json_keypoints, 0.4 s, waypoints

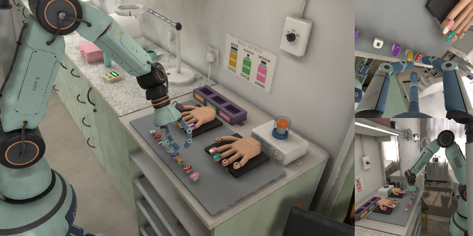R 422 39 965, 26 -43 -87, 35 -80 49, 27, tips 0 -8 142, 25 14 146, -24 14 147. Base. Camera 287 -707 1619, 15 80 -58, 98 -18 -1
{"arm": {"points": [391.7, 90.3, 1069.4, 414.2, 57.9, 953.7, 430.6, 20.2, 977.1], "thumb": [0.0, -8.5, 141.7], "index": [24.6, 14.1, 146.5], "middle": [-24.2, 14.0, 146.9]}, "base": [0.0, 0.0, 0.000]}

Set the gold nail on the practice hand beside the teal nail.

{"arm": {"points": [390.9, 70.5, 1075.7, 408.9, 53.0, 956.1, 435.1, 19.9, 973.6], "thumb": [0.0, -20.5, 145.7], "index": [18.1, 10.2, 146.5], "middle": [-18.0, 10.2, 146.6]}, "base": [-0.1, 0.0, 0.000]}
